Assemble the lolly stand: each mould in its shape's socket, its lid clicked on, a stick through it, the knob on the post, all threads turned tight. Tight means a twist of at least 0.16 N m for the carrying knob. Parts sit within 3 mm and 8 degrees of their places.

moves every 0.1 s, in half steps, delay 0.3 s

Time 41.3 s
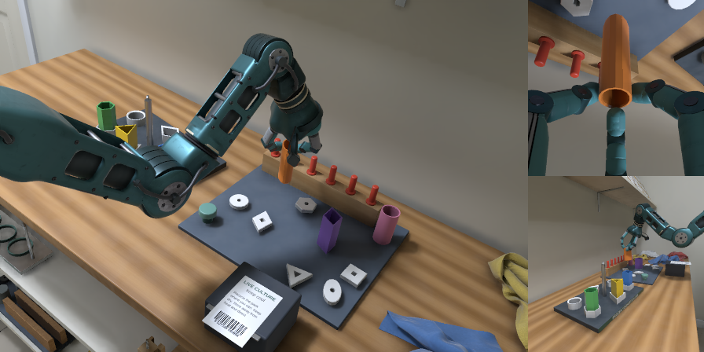C538 R525631457501585552413475542022t500477652i519511651m489506648e471616398

R391522565500448500500i491491495
R395522564500450500500i490491495m499501501
R401522558501456502500t501510496i490490494
R417522549501464502500i490490494
R434518538500474500500i490490494
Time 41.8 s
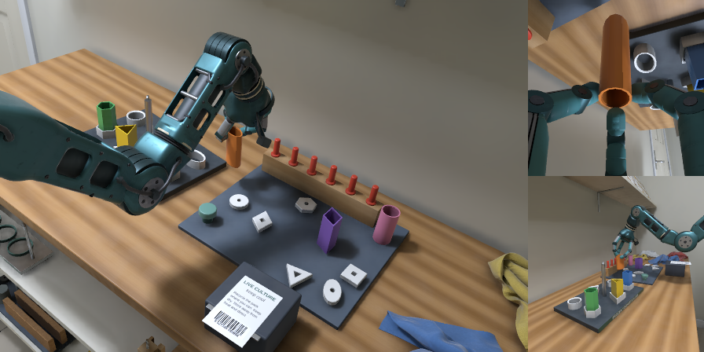C538 R496637475474585546404474494022t500477652i519511651m489506648e461619402

R461510521502486499500i491490495
Rt501509497i491490495
Ri491490495
Rt501509496i491490494
Rt501510496i490490495
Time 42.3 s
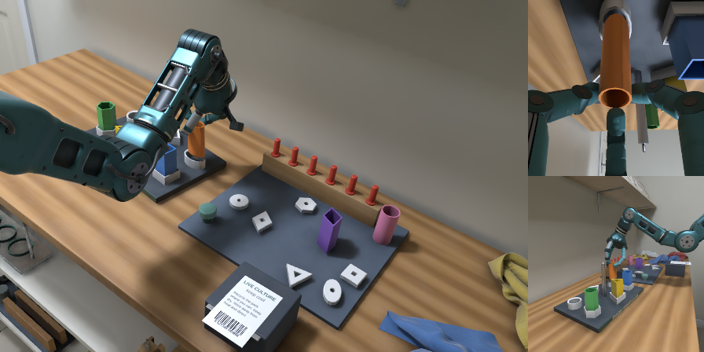C538 R476642486462585536410474466022t500477652i519511651m488507649e454619407

Rt501510496i491490495m499501501
R500502500502498504500t501509496i491490495
R502506499507498506500t501509496i491490494
R504508498507498506500t501509496i491490494
R502510499t501509496i491490494
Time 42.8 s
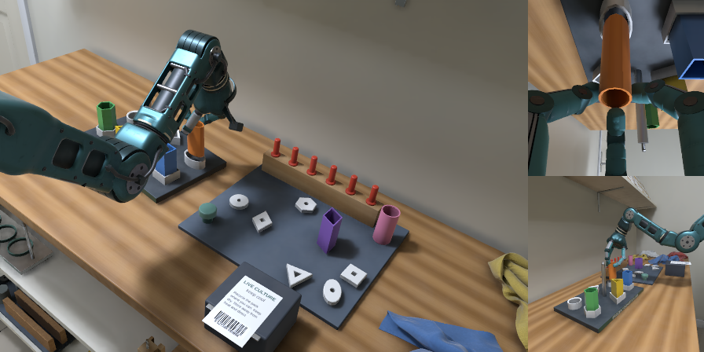C538 R476642486462585537410474466022t500477652i519511651m488507649e454619407

R500510500t501509496i492490495
R500512500i492490495
R500516500i492490495
R500520500t501509497i491490495
R500522500i492490495
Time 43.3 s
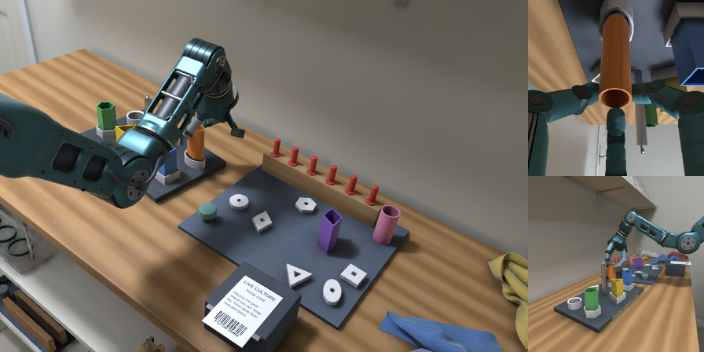C538 R476644486458582539411472464023t500477652i519511651m488507649e455620405

R500518500i492490495
R500512500t501510496i491489495
R500506500t501510496i491489495
Rt501509496i492490495
Rt501509496i492490495
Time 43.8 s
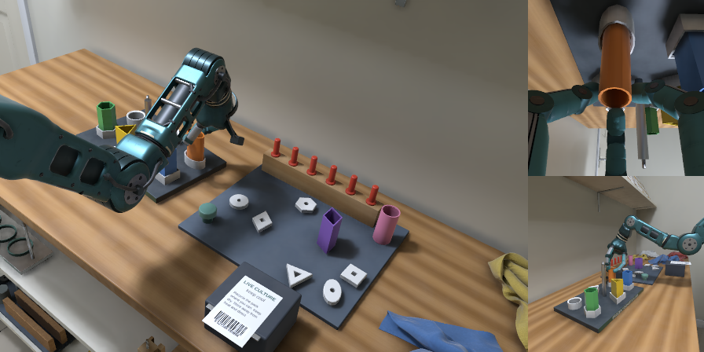C538 R476649486458582539411472464023t500477652i519511651m488507649e454621404

Rt501509496i492489495
Rt500505498i496495498
Rt500500501i499500500
Rt500499500i501500500
Rt500498500i501501500m498501500
R500500500t500498499i502501499m497502500
Rt500497500i502501500m497502500
Rt500491500i509505500m488507502
Rt500489500i511506501m484509502
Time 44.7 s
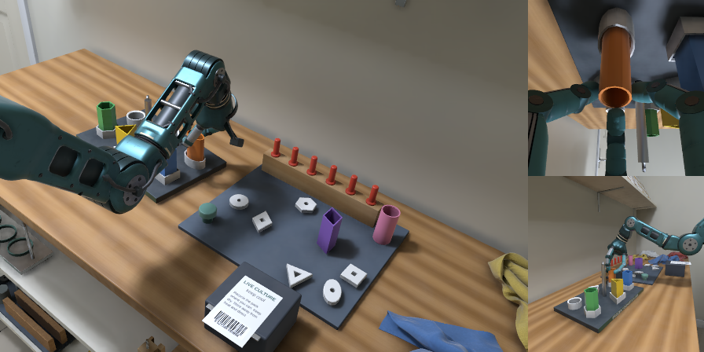C538 R476650486459582539411473464026t500475652i521512652m487507649e454622404

Rm485508502
Rt500496500
Rm495503501
hold
hold
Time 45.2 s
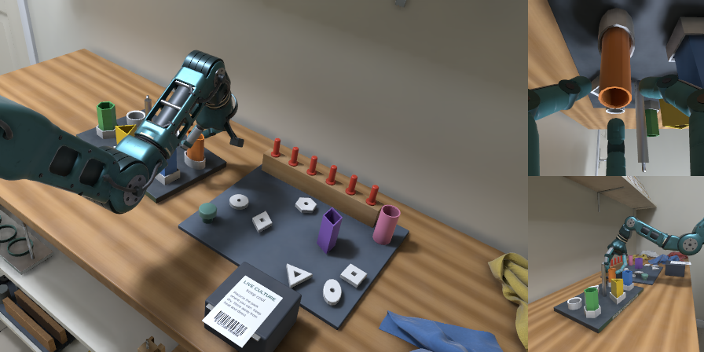C538 R476650486459582539411472464052t500464652i530517652m472516651e454622404

R500498500
R500486500
R500466500
R509458496501500497500
R523462488499502494500
R549470477497504488500
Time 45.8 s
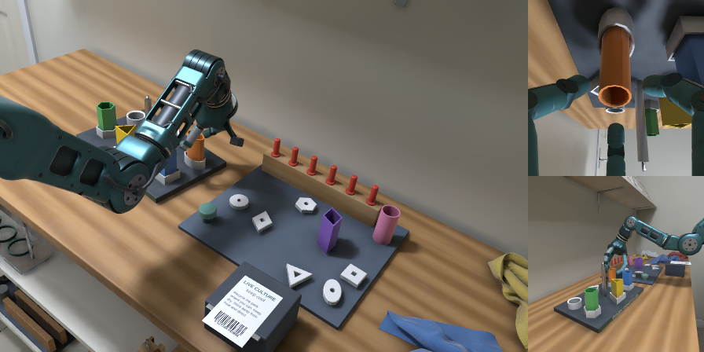C538 R476649486459582539411472464058t500463652i532518652m468519652e454621404

R579478461495506483500
R602486449493506475500
R613492444492508471500
R613496444491508469500
R613498444492506466500
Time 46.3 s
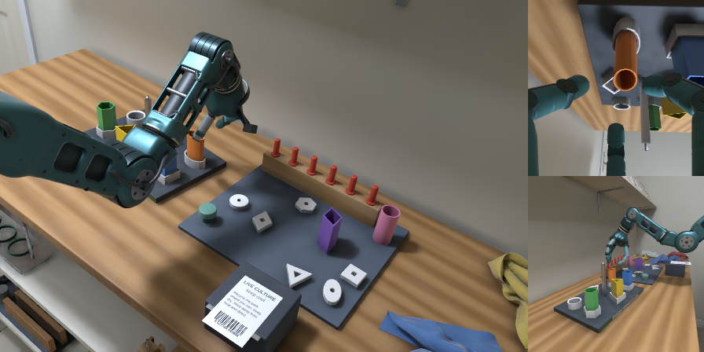C538 R486640481467586539408480467058t500463652i532518652m468519652e458619405

R611498445491504465500
R611498445491502465500
R613500444491502465500
R613500444493502464500
R611500445493502464500
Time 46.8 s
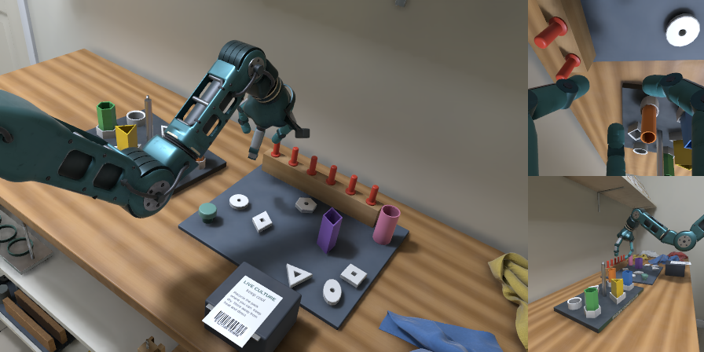C538 R517639466495594533404504473058t500463652i532518652m468519652e465619399

R611500445493502464500
R611500445494502466500
R613500444495502467500
R612502447495502469500
R607504451497502473500
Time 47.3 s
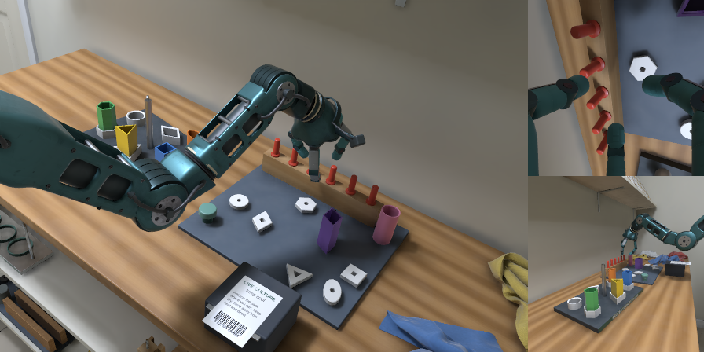C538 R547638450526593525409532472058t500463652i532519652m468519652e471619393

R595506458497502477500
R580512469499502483500
R556510482500502489500
R524506494
R504500500
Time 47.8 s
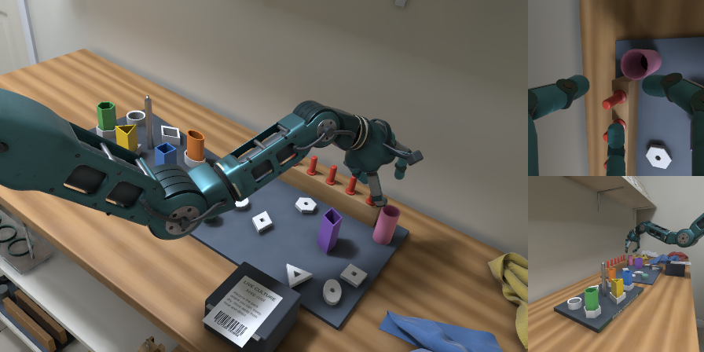C538 R576639436548585520420552471058t500463652i532519652m468519652e480616387

hold
hold
hold
R499516503
R499532503
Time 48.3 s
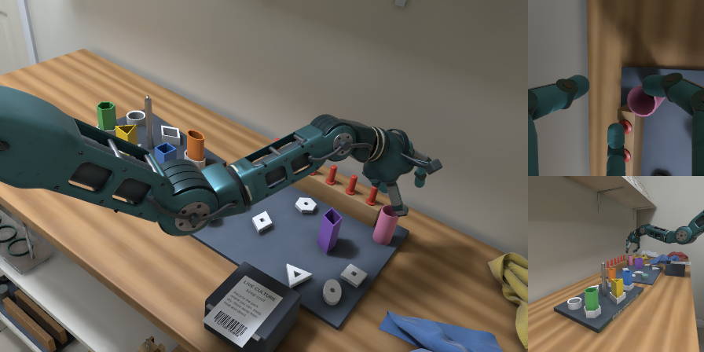C538 R584640433552583519422556472058t500463652i532519652m468519652e483613386

R498542501500502500500
R500540500
R500532500
R500520500
R500510500
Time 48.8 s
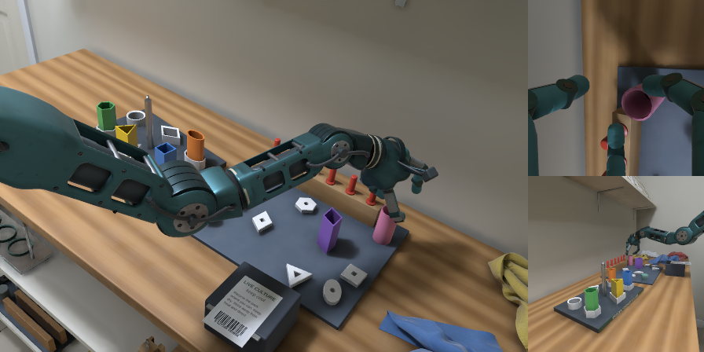C538 R584646434552583519422556472058t500463652i532519652m468519652e482614386

hold
hold
hold
hold
Rt500502500i498499500m502499500
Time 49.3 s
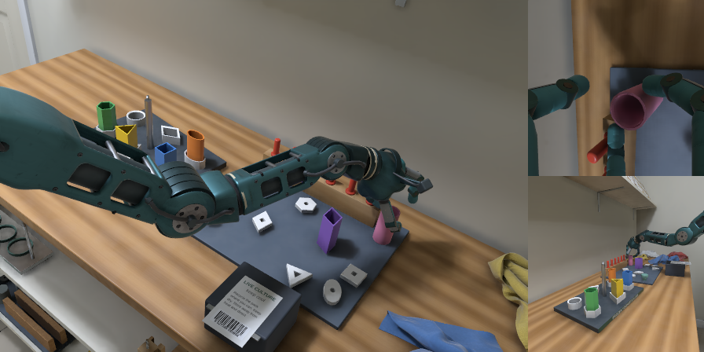C538 R584651434553583519422556473058t500463652i532519652m468519652e482614386

Rt500508500i493496500m507496500
Rt500501500i499499500m501499500
Rt500504499i494497499m506497499
Rt500503500i498499500m502499500
Ri497498500m504498500
Rt500503501i497498501m503498501
Rt500504500m504498500
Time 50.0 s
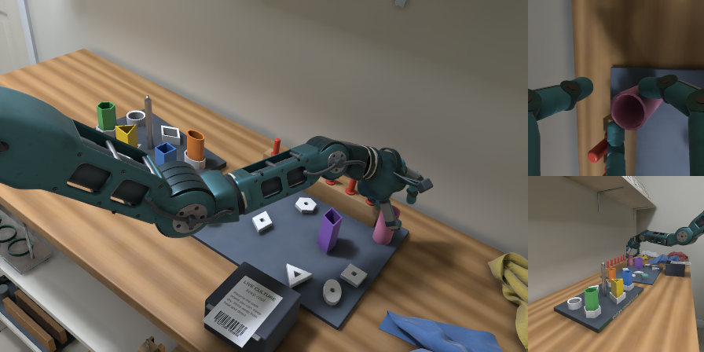C538 R584651434553583519422556473048t500467652i528516652m472516652e482614386

Rt500502499i497498499m503498499
Rt500505498i493496497m507496497
R497496499t500507497i488493495m512493495
R493476499i488493495
R483450501
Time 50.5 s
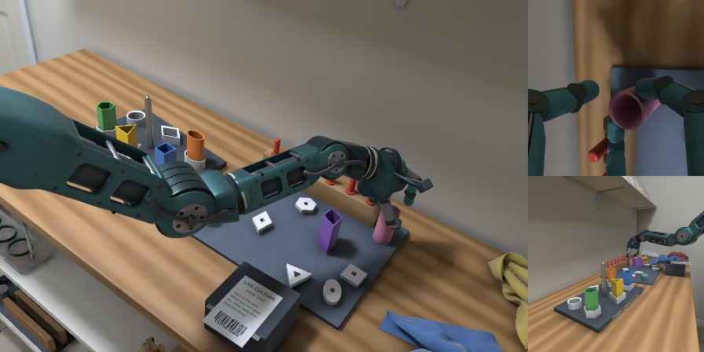C538 R584651434553583519422556473041t500473652i526515653m475515653e482614386

R460434509
R434432520500498500500
R413446545500494500500
R400466566500490500500
R395486579498488501500
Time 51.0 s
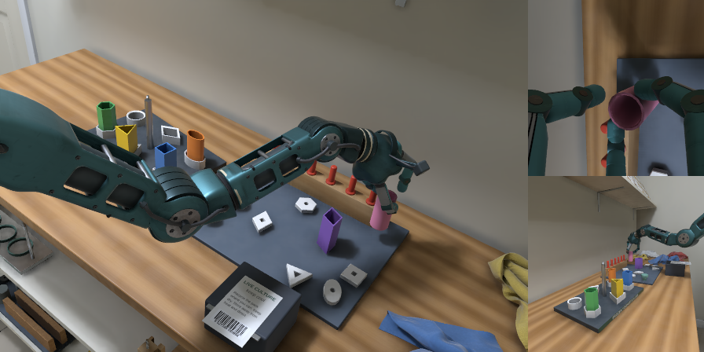C538 R578640435553583519422556473035t500479649i525514652m476514652e479617386

R392496582498488501500
R390500583500488500500
R389502581501486502500
R390500579501486502500
R389500577500486500500
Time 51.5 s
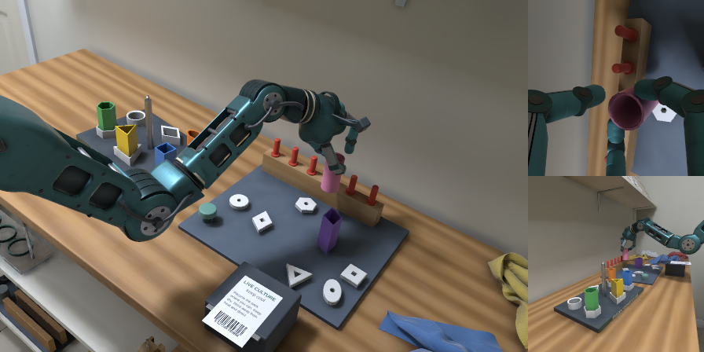C538 R551634453551583523425556465035t500480649i525514652m476514652e467623391

R388500579500486500500
R388502579500486500500
R389502577499486503500
R389500577499486503500
R390500579500486500500
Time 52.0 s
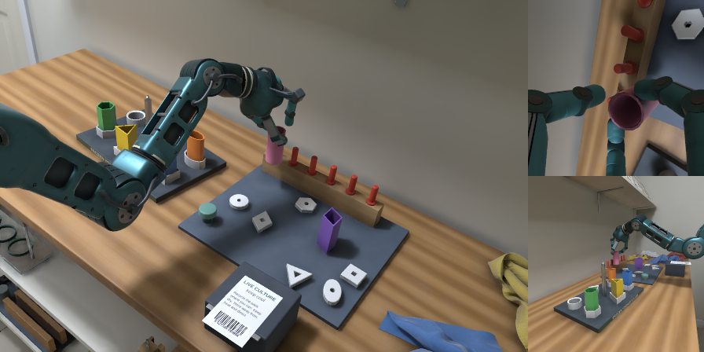C538 R522634475548582530430557456035t500480649i525514652m476514652e453626398

R390502579500484500500
R389502577500484500500
R388500579501486502500
R390502579501486502500
R389502577500486500500
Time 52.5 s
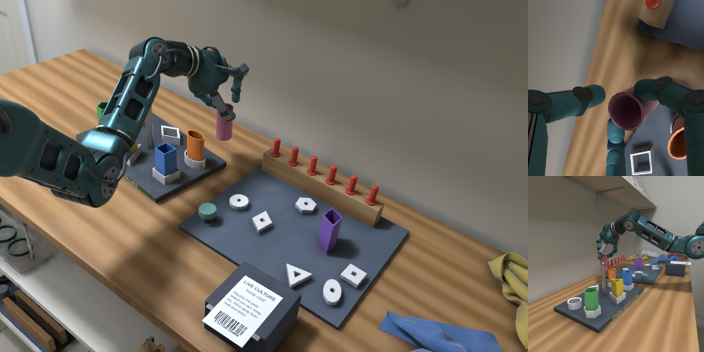C538 R493634496543583535436556447035t500480649i525514652m476514652e442623407

R389506575500486500500
R387508571503486501500
R385514557503486501500
R387522541500486500500
R401526524500488500500
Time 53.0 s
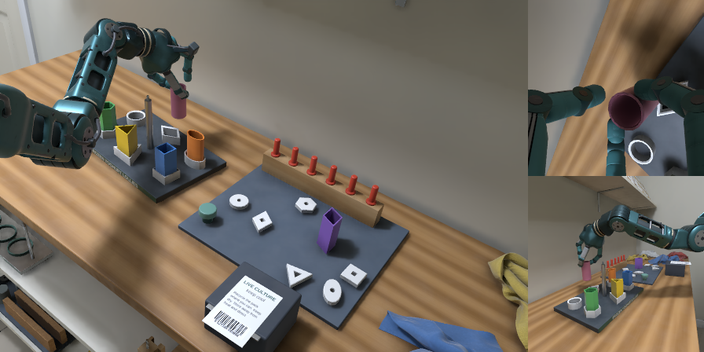C538 R463636518539583540443556440035t500480649i525514652m476514652e430614418

R422524510501490502500
R455514502
R487504499500498500500
hold
hold
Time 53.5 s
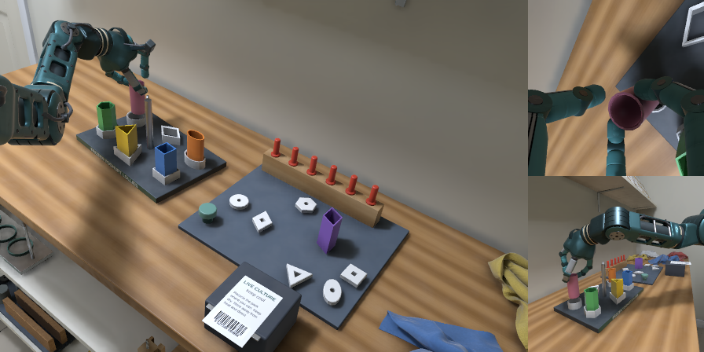C538 R438641526534583545449556434035t500480649i525514652m476514652e418608423

hold
hold
R502502499499500503500
R502506499500500504500
R502510499
R501512497
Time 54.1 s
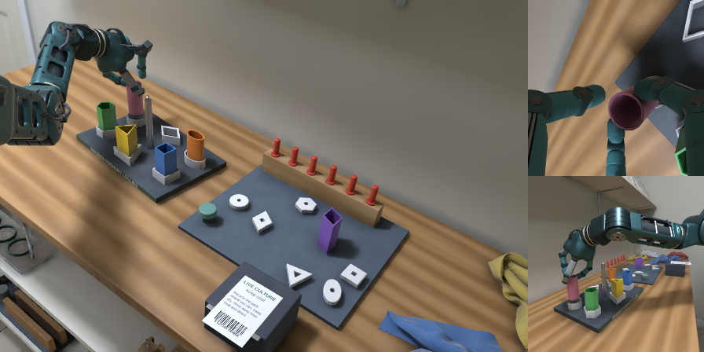C538 R437641526534583545450556434035t500480649i525514652m476514652e417608423

R499512498498500501500
R500514500
R500518500
R500520500
R500520500
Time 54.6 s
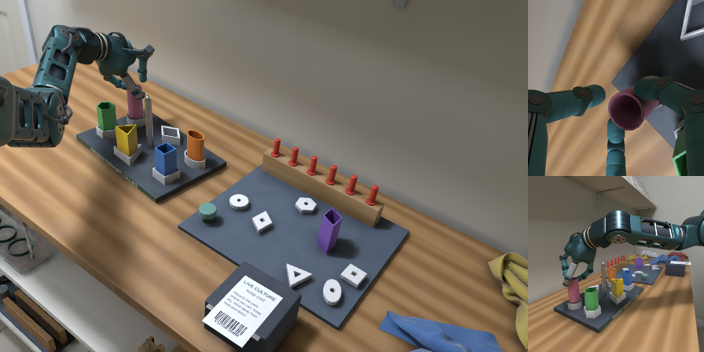C538 R438644526532584544449555434035t500480649i525514652m476514652e418608423

R500514500
R500508500
hold
hold
Ri489494496m510494496
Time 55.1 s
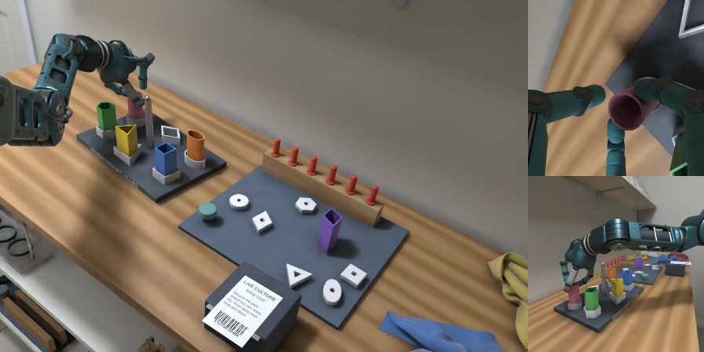C538 R438649526532584544448554434035t500480649i525514652m476514652e418608423

Rt500496501i493496497m506496497
Rt500489502i501501499m499501499
Rt500485503i506504500m494504500
Ri507504501m493504501
Ri507504501m493504501
Ri503502501m497502501
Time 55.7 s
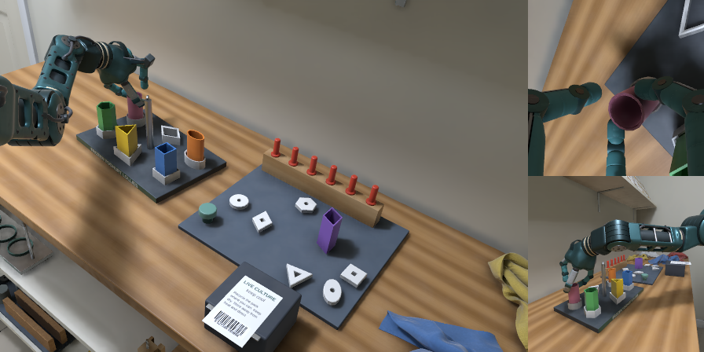C538 R438649526532584544448554434041t500473651i526515652m474515652e418608423

Rt500499500
Ri499500500
R500498500
R500492500
R502472499
R507452497500502500500
R527436492496506502500
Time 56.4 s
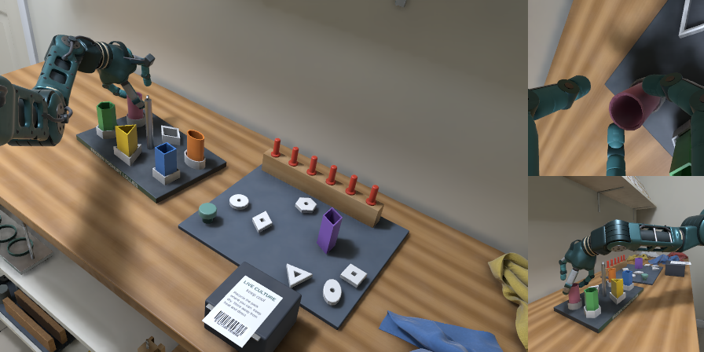C538 R438649526532584544448554434057t500464652i532519653m468519653e418608423

R551432482493508505500
R578442464492514508500
R595462443491518508500
R602482429489520509500
R600500419489520509500
